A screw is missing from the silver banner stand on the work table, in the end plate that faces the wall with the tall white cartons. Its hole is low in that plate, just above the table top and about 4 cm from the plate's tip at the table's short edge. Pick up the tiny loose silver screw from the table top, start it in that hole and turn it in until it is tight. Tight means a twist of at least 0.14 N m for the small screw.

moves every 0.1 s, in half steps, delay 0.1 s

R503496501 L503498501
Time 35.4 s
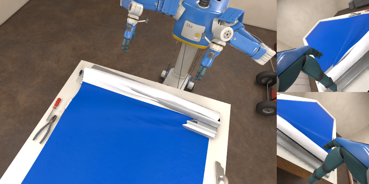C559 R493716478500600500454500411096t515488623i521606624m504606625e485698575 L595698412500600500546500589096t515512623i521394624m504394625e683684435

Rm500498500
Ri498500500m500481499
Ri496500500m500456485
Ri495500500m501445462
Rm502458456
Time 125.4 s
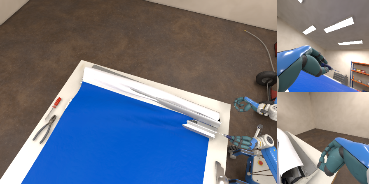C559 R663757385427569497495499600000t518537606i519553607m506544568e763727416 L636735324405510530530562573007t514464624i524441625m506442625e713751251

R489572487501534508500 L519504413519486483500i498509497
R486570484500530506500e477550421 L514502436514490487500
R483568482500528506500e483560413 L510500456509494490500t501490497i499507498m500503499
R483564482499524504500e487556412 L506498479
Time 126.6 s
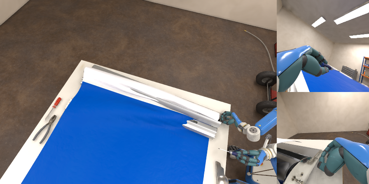C559 R653787380426563525532500595000t518537606i519553607m506544568e753743381 L639736306405518523530548583008t514465625i524441625m507442625e719754239

R496504499 Lt501493497
Lt501494498i499504498
Lt501493498i499505498
Lt502489497i499506498m499503498
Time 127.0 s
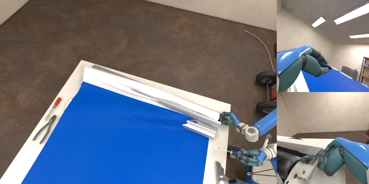C559 R651788379426563525532500595000t518537606i519553607m506544568e752743378 L639736306405518523530548583009t514465624i524441625m507442625e719754239

Lt502487496i499507498m499504498
hold
Li498508497m500504498
hold
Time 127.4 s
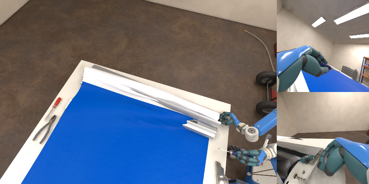C559 R651788379426563525531500595000t518537606i519553607m506544568e752743378 L639736306405518523530548583008t515464624i524441625m506442625e719754239

hold
hold
R506496504 L504496505
Lm500504499
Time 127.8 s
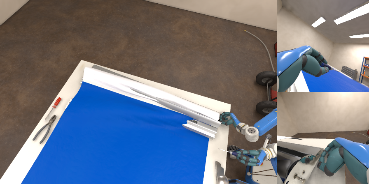C559 R651788379426563525531500595000t518537606i519553607m506544568e752743378 L639736306405518523530548583007t515464624i523441625m506443624e719754239

hold
R503498501
hold
hold
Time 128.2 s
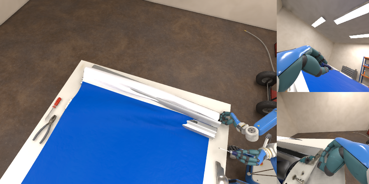C559 R652788380426563525532500595000t518537606i519553607m506544568e752743379 L639736307405518523530548583007t515464624i523441625m506443625e719754239

R500496500
R498496501
R497496499
R497496499
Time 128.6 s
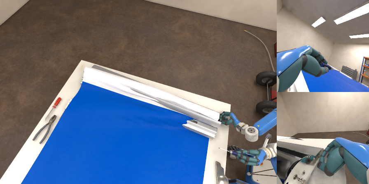C559 R651788380426563525532500595000t518537606i519553607m506544568e752743378 L639736307405518523530548583007t515464624i523441625m506443625e719754239

Lt501489497i499507498m500503499
hold
hold
Lt501490497
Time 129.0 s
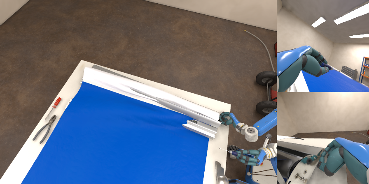C559 R651788379426563524531500595000t518537606i519553607m506544568e752742377 L639736307405518523530548583008t515464624i523441625m506442625e719754239

Lt501491497i499507498
Li499506498m500503499
Lt501492497m500502499
R503498501 Lt501492498
R501498502
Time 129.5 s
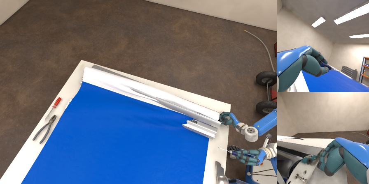C559 R651788379426563525531500595000t518537606i519553607m506544568e752742377 L639736307405518523530548583008t515464624i524441625m506442625e719754239

Lt501491497
R501496502
hold
hold
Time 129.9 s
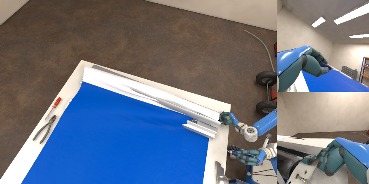C559 R650788380426563525532500595000t518537606i519553608m506544568e751742377 L639736307405518523530548583008t515465624i523441625m506442625e719754239

Lt501490497m500503499
Li499507498
hold
hold
R504496499
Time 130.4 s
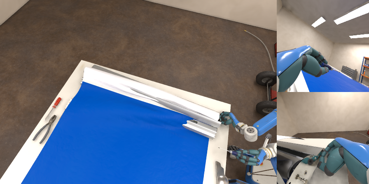C559 R650788380426563525532500595000t518537606i519553608m506544568e751742377 L639736307405518523530548583008t515464624i524441625m506442625e719754239

hold
Ri501498499
hold
Lt502491498i499506498
Rt500501500i500497499
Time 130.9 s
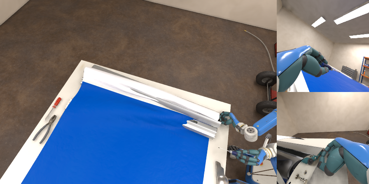C559 R650788380426563525532500595000t518537606i519554608m506544568e751742377 L639736307405518523530548583008t515464624i524441625m506442625e719754239

hold
Lm500502499
Lt501492498i498505498
Ri500499499 Lt501494498m500501499
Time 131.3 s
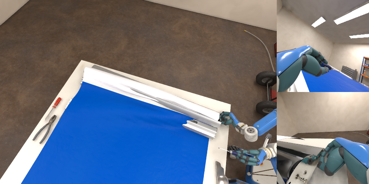C559 R650788380426563525532500595000t518537606i519553608m506543568e751742377 L639736307405518523530548583008t515465624i524441625m506442625e719754239

Rt500500499i501500500 Li499504498
Rt500498500i500502500
Rt500495500i500504500 Lt501492498
Rt500495501i499508500m500500502 Lt501490497i499506498m500503499
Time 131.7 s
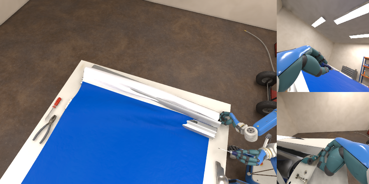C559 R650788379426563524531500595000t518537606i519554608m506543568e751742377 L639736307405518523530548583008t515465624i524441625m507442625e719754239

Ri499507500m500500504 Lt502489497i499507498m500504499
Ri499504500m500500505
hold
R507496502m500500502 Lt501490497
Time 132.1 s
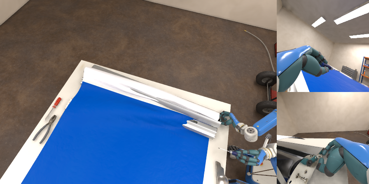C559 R650788379426563524531500595005t518533606i518562608m506543572e751742376 L639736307405518523530548583008t515464624i524441625m507442625e719754239

R508496499
R512494498m500500501 Lt501492497i498506498m499502499
R518490496
R524486496500498500500t500501500i500499500 Lt501493498m500502499
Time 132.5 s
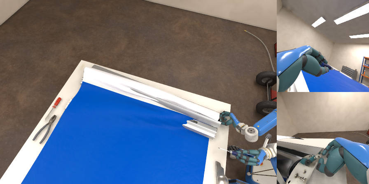C559 R651788379426563525532500595005t518532607i518562608m506543574e752742377 L639736307405518523530548583008t515464624i524441625m507442625e719754239

R529480499502496499500 Lt501492498
R527476504506490498500 Lt501490497i499507498m500503499
R522472509510482499500
R520472514516474497500e519496563
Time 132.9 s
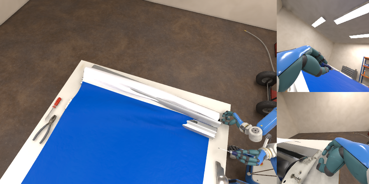C559 R655785379426563523529498596004t518533606i518561608m506543574e754745384 L639736307405518524530548583008t515465624i523441625m506443625e719754239

R515472518518468496500e521490569
R511472520520464495500t500501499i500498499e521484569
R509472520520464495500i500497499m500500498e525484568 Lt501491498i499506498m500502499
R511472520520464495500i500498499m500501500e524480566
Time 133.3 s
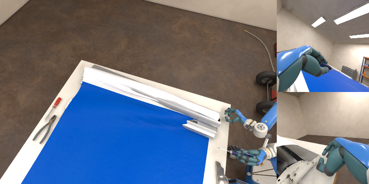C559 R658780381424563516509487599004t518533606i518561608m506543574e759743397 L639736307405518524530548583008t515464624i524441625m506443625e719754239

R511472520520464495500t500501499i500498499m500500498e524476564
R509472520520464495500t500500501i500501501m500500501e525472561 Lt501492497
R505474521521464495500i500501501e524468557 Lt501493497i499505498m500501499
R501476521520464495500e524466553 L508500504t501494498
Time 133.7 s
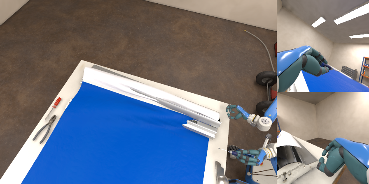C559 R659775384423564506486474595001t518535605i518559607m507543573e764739409 L639736307405518524530548583008t515464625i524441625m506443625e719754239

R496480520520464495500e522466547 L515508512
R490480520520462495500e519464542 L531518528t501490497i499507498m500503499
R486484520520464495500e514464535 L546530541501502502500t501488496
R482484521520464495500e513462532 L560542558m500504499
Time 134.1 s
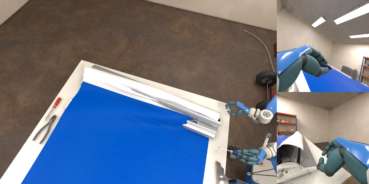C559 R658772388425566496463462585002t518534606i518560608m507543574e768732419 L641738309405518523529548583008t515465624i524441625m506442625e720755241

R480486522520464495500e508466525 L572552568i498508497
R480484522520464495500e508464523 L579556577e542554568
R480486522520464495500e505464520 L581560578501502502500t502490497e563566574
R479484520520464497500e503462516 L583562577e572564575
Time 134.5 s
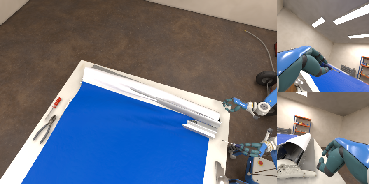C559 R654770391429570488443454568002t518534606i518560608m507543574e770725424 L654748321405517524530548583007t515464624i523441625m506443625e724762250

R479486520520462495500 L583560577e549540570
R479484520520462495500 L577558577i499507498m500503499e532522569
R479484520520464495500 L568558576501502502500e526514569
R479486518520464495500 L556558576e529512573
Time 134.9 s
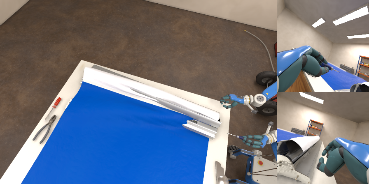C559 R650768395435574481428448545002t518534606i518560608m507543574e770718427 L669760336405517525530548583007t515464624i523441625m506443625e735771264

R478486516520466495500 L543556576t501491498m500502499e528506577
R475488515520466495500 L530554576e526500582
R473496513518472496500 L521552573e524492583
R468504511512478498500 L511550570t501490497m500503499e521486581
